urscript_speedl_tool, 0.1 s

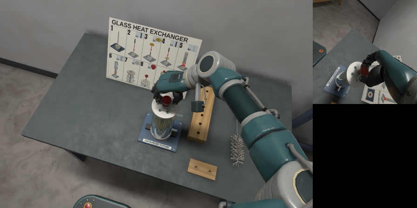R 59 602 321, 0 100 -1, -95 0 30, 23, tips 16 28 124, 24 64 125, 6 68 125, -9 41 58, -21 41 52. Base. Camera 918, 4 89 46, 100 -4 0

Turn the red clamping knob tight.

speedl(in_tool([-0.001, 0.004, 0.000, 0.00, 0.01, 1.38]), a=5)
rq_move(233)
set_thumb([0.000, 0.000, 0.000])
set_index([0.000, 0.000, 0.000])
set_middle([0.000, 0.000, 0.000])
set_ring([0.000, 0.000, 0.000])
set_little([0.000, 0.000, 0.000])
set_base([0.000, 0.000, 0.00])
